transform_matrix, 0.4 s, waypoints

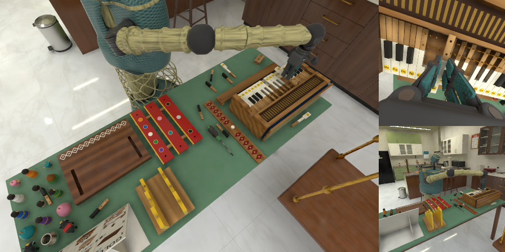R 933 104 162, -1 0 -100, -38 -92 0, 13. Base. Camera 873 -785 890, -27 41 -87, 85 53 -1
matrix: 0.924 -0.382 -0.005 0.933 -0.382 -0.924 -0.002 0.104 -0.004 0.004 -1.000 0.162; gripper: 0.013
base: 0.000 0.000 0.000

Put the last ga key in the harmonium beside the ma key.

matrix: 0.924 -0.382 -0.006 0.932 -0.382 -0.924 -0.002 0.106 -0.004 0.004 -1.000 0.162; gripper: 0.007
